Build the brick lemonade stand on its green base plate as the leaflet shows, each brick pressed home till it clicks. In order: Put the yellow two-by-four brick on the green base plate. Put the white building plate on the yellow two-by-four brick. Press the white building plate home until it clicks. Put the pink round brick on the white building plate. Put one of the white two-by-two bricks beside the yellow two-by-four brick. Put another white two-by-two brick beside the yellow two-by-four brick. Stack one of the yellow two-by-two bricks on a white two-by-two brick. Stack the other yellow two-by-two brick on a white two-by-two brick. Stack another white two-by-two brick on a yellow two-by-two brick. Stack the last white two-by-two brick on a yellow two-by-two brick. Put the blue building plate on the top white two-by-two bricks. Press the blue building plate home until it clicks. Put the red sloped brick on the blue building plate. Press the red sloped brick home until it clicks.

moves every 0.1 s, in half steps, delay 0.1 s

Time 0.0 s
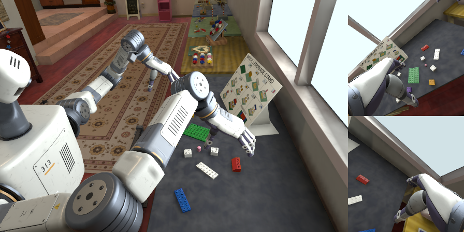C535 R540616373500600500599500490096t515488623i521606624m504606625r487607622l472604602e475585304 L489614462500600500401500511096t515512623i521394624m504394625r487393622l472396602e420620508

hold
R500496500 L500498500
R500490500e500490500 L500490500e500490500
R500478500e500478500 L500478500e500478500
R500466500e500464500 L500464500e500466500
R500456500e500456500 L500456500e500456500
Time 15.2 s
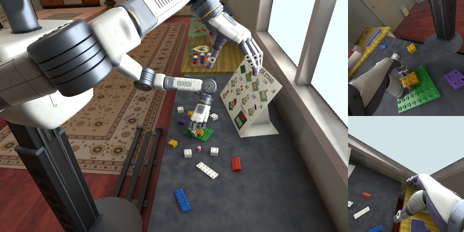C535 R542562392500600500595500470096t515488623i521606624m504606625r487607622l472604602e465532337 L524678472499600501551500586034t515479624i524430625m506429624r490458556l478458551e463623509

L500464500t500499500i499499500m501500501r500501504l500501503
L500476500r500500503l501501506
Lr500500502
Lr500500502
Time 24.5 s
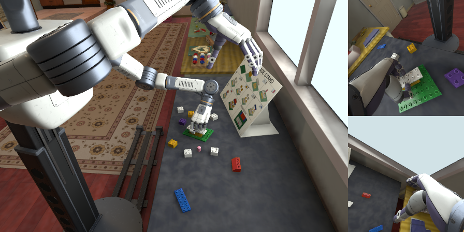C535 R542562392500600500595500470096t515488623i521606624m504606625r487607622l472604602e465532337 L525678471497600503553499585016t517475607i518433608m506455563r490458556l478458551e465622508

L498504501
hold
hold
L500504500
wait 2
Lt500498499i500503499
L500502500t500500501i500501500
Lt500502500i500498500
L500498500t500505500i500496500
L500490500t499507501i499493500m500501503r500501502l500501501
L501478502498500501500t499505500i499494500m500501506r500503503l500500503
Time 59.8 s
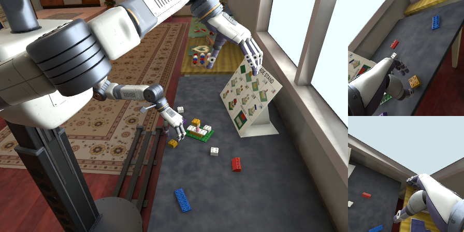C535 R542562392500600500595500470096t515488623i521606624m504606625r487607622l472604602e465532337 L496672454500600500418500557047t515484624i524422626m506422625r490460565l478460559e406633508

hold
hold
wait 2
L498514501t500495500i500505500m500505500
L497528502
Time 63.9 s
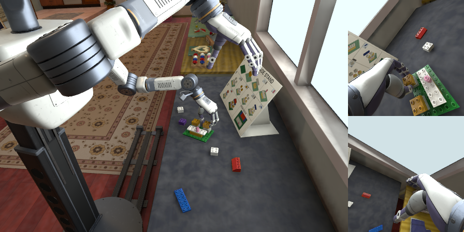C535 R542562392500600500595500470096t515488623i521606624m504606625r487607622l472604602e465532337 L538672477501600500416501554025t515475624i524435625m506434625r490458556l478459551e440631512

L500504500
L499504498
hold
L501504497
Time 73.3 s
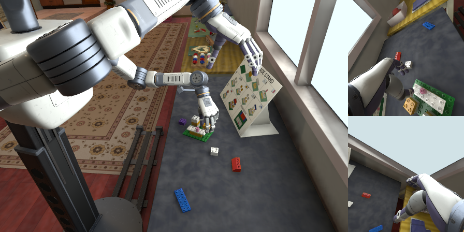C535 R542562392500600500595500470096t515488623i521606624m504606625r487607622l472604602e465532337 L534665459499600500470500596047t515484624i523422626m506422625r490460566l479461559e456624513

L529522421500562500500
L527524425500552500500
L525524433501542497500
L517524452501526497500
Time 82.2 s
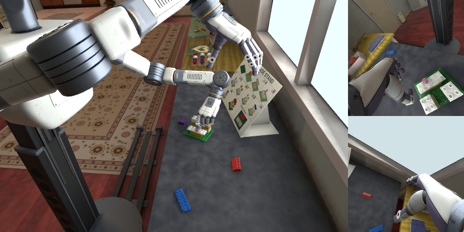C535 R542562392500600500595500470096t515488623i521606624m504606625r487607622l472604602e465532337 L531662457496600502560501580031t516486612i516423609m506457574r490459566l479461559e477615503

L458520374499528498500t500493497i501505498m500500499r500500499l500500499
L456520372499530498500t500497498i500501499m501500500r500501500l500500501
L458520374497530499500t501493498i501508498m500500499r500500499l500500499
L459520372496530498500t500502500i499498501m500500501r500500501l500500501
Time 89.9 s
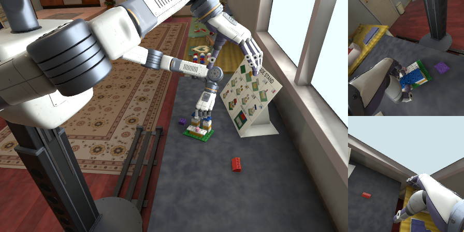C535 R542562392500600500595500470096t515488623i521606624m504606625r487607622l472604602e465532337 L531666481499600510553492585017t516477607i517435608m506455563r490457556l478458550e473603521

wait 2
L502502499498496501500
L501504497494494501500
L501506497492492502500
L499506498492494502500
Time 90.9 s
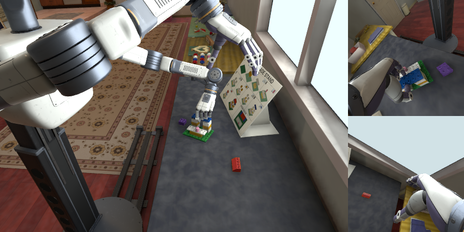C535 R542562392500600500595500470096t515488623i521606624m504606625r487607622l472604602e465532337 L531668481497600505548497587017t516477607i517435608m506455563r490457556l478458550e473604521

L500504500
hold
L498502501
L498504501
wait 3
Lt500499500i500503499
L500502500t501500500i500501500
Lt500502500i500498500
L500500500t499505500i499496500
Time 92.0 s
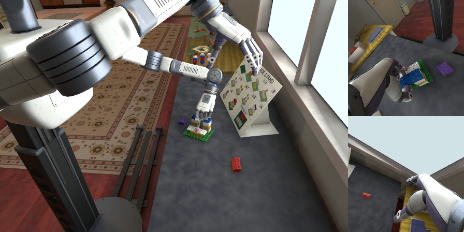C535 R542562392500600500595500470096t515488623i521606624m504606625r487607622l472604602e465532337 L531669481497600505548497587018t516478607i517435608m506455563r490457556l478458550e473604520

L500490500t497507500i499490499m500501503r500501502l500501501
L501478502498500501500t500505500m500501506r500503503l501502505e502486511
L503466505488500503500t501499500r500502506l500501504
L502460508478500506500t502497500i500499500m500500506r500501504l501502504
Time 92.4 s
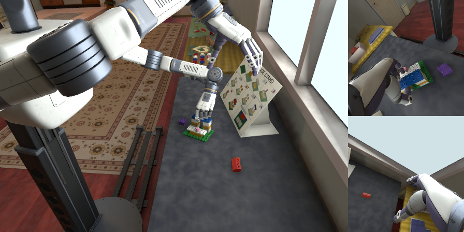C535 R542562392500600500595500470096t515488623i521606624m504606625r487607622l472604602e465532337 L531666481497600504548498588028t514484607i516425607m506456567r490459558l478460553e473603521

L504466510474500507500m500501505l501501504
L505474509476500507500m500501505r500500502l501501504
L503486505484500505500r500500502
Lr500500502
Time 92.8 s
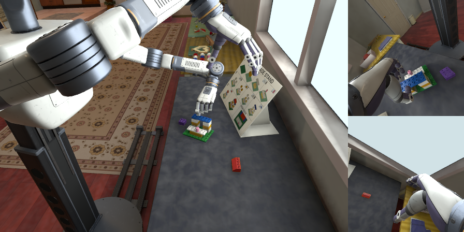C535 R542562392500600500595500470096t515488623i521606624m504606625r487607622l472604602e465532337 L532660482492599488548515586025t516481607i516425607m506457573r490460563l479461558e473602522

Lr500500502l500500501
Lr500500502
Lr500500502
Lt504499501i500497502m500500501
Lt527485503i500481507m499501515r500502505l500500502
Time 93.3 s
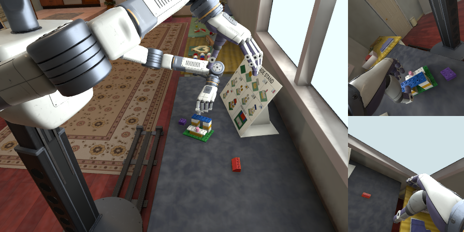C535 R542562392500600500595500470096t515488623i521606624m504606625r487607622l472604602e465532337 L532660482492599486548516586024t516481607i516425607m506457574r490460565l479461559e474602522

Lt546465496i501458505m498471545r498492534l500500514
Lt547446482i505442491m497419544r494451554l492478540
Lt524438469i508457488m499398515r492406533l481435536
Lt498447468i509476487m500422487r492404497l479423514
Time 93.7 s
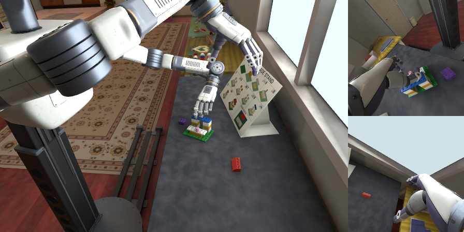C535 R542562392500600500595500470096t515488623i521606624m504606625r487607622l472604602e465532337 L532660482492599486548516586035t568440600i519373609m504407627r486437614l477453589e474602522

Lt487467480i506490491r498440477l487441489
Lt494488492i502498499m501493494r501484489l497480490
Lt496504505i494521517m500519511r502504503l500495496
Lt493521513i491555529m499567515r503544520l502516509
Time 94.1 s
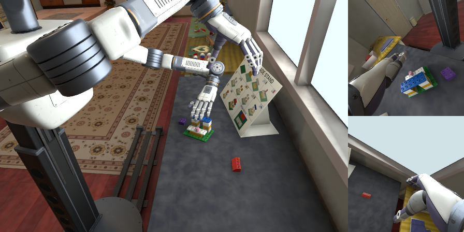C535 R542562392500600500595500470096t515488623i521606624m504606625r487607622l472604602e465532337 L532660482492599486548516586027t562399575i526359600m504353609r482359601l459384592e474602522

Lt481534513i492581523m501596483r505586502l511557508
Lt470544503i498572507m502578458r506588465l518575479
Lt470539493i500543497m503537456r506556450l515557462
Lt481524493m501508479l510522464
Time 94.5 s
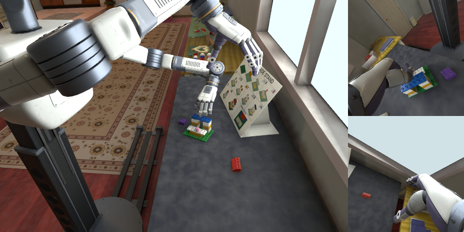C535 R542562392500600500595500470096t515488623i521606624m504606625r487607622l472604602e465532337 L532660482492599486548516586000t537437587i517443627m505453590r489454592l471454589e474602522

Lt490510497i500503499m500502493
Lt495502498m500500495r500500494l501501494
L500504500t498501498m500500496l500499496
L500512500t499501498
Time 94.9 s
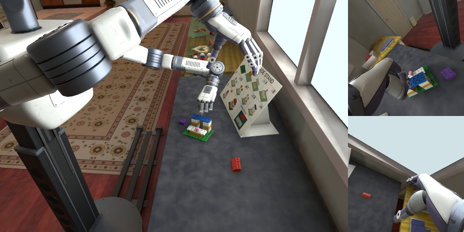C535 R542562392500600500595500470096t515488623i521606624m504606625r487607622l472604602e465532337 L532660482492599486548516586000t524455583i517452625m506456576r490460568l478462562e474602522

L500520500l500499498
L500520500t499500498
L500516500
L500514500t499499499i500499500
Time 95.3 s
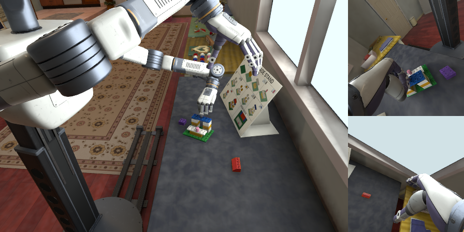C535 R542562392500600500595500470096t515488623i521606624m504606625r487607622l472604602e465532337 L532663482492599486548516586000t523457582i517453624m506456575r490460566l478461560e474603520

L500516500
L501520502t499499500
L501524502
L502530503
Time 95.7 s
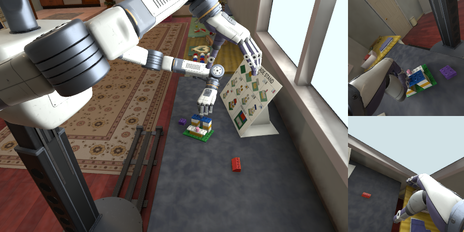C535 R541562392500600500595500470096t515488623i521606624m504606625r487607622l472604602e465532337 L532664482492599486548516586000t522456581i518454624m506456575r490460566l478461560e474604520

L504532502
L503536501i499497501
L503538501
Li499497501
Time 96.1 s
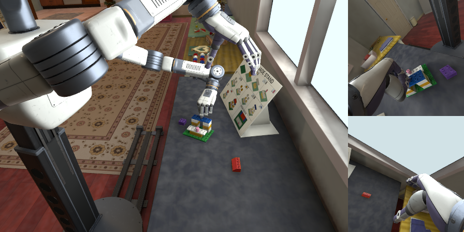C535 R541562392500600500595500470096t515488623i521606624m504606625r487607622l472604602e465532337 L532664481492599485548517586000t521456581i518455624m506456575r490460566l478461560e475604519

hold
hold
L504522502
L504506502i499496501
L504498502
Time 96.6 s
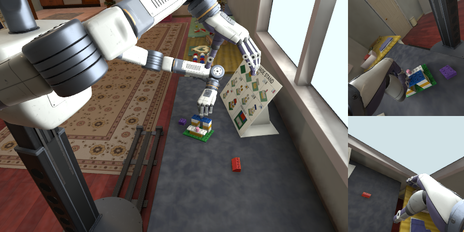C535 R541562392500600500595500470096t515488623i521606624m504606625r487607622l472604602e465532337 L532664482492599486548516586000t521456581i518454624m506456575r490460566l478461560e475604519

L503490501i499496501
L500482500i499495501
L497478499i499496501
L498484501i500498501
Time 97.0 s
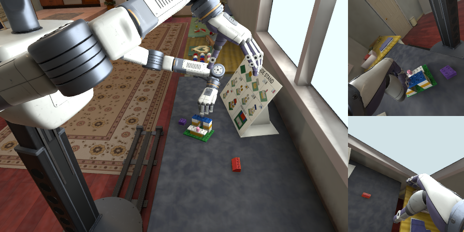C535 R542562392500600500595500470096t515488623i521606624m504606625r487607622l472604602e465532337 L532662482492599486548516586000t521456581i517453624m506456575r490460566l478461560e474603520

hold
hold
Li499500500
Li500501500
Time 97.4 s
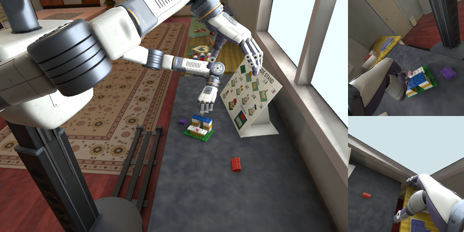C535 R542562392500600500595500470096t515488623i521606624m504606625r487607622l472604602e465532337 L532661482492599486548516586000t521456581i517451625m506456575r490460566l478461560e474603521

Lt500500502i500498501
Lt499502518i498483504
Lt496519538i497462504
Lt495542541i498452500l501500500
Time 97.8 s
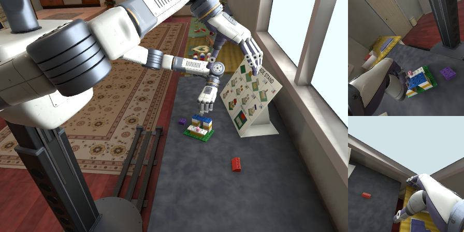C535 R542562392500600500595500470096t515488623i521606624m504606625r487607622l472604602e465532337 L532661482492599486548516586000t521456591i516442627m506456575r490460566l478461560e474603521

Lt495552524i500459495
Lt498538506
Lt499519498
Lt500508498i500494498
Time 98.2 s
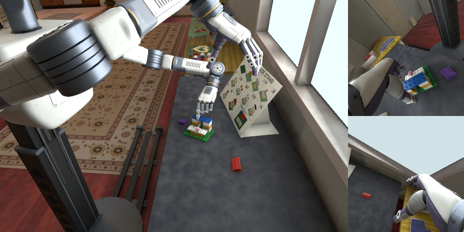C535 R542562392500600500595500470096t515488623i521606624m504606625r487607622l472604602e465532337 L532661482492599486548516586064t516507624i515399625m506456575r490460566l478461560e474603521

hold
hold
hold
L506486487500498500500t500489502i500505501
L513476471501496497500
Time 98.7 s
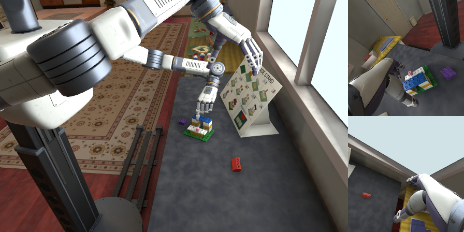C535 R542562392500600500595500470096t515488623i521606624m504606625r487607622l472604602e465532337 L532661482492599486548516586070t515512623i515397624m506456575r490460566l478461560e474603521

L530482437501490494500i500504500
L541500409503486493500t500496500i500499499
L548516391505482492500
L549524388505480490500t499499500e529518444
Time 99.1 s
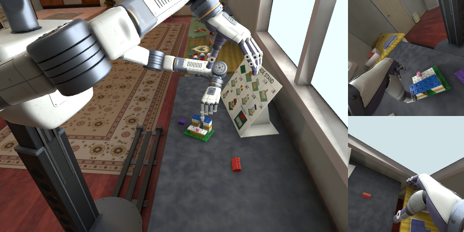C535 R542562392500600500595500470096t515488623i521606624m504606625r487607622l472604602e465532337 L536658474495599486545514588055t516502625i515406627m506456574r490460566l478461560e477604517

L550528390505478490500e528516443
L549528392505478490500
L550528390505478490500t500496500
L549528388507478489500t501480500i500511501m500500498r500500498l501500498
